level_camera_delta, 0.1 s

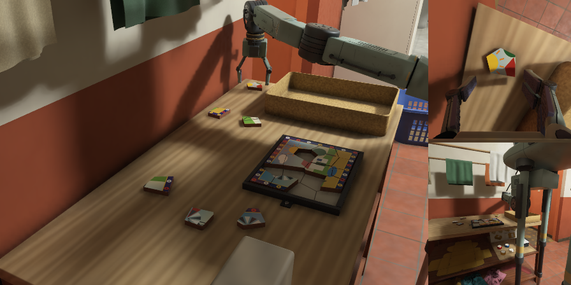R 145 518 1472, 1 100 -1, 99 -1 -14, 87. Base. Camera 560, 0 47 88, 100 0 0

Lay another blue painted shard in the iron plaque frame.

R508514515501493500500 B500500500
